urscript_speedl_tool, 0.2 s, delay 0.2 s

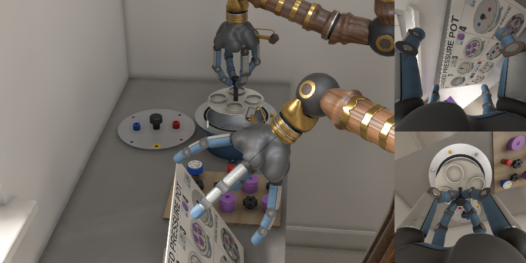R 94 860 1691, 0 100 0, -94 0 -34, 19, tips 0 -18 178, 19 0 178, 0 21 179, -20 0 178. L 27 787 1040, -64 76 -5, 36 36 86, 195, tips 0 110 179, 110 0 179, 0 -110 179, -110 0 179. Base. Camera 1078, -1 52 85, 100 2 0

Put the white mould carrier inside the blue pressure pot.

speedl(in_tool([0.003, -0.002, 0.080, 0.00, 0.00, 0.02]), a=5) # right
rq_move(249) # right
set_thumb([0.000, 0.000, 0.000]) # right
set_index([0.000, 0.000, 0.000]) # right
set_middle([0.000, 0.000, 0.000]) # right
set_ring([0.000, 0.000, 0.000]) # right
speedl(in_tool([0.000, 0.000, 0.000, 0.00, 0.00, 0.00]), a=5) # left
rq_move(0) # left
set_thumb([0.000, 0.000, 0.000]) # left
set_index([0.000, 0.000, 0.000]) # left
set_middle([0.000, 0.000, 0.000]) # left
set_ring([0.000, 0.000, 0.000]) # left
set_base([0.000, 0.000, 0.00])
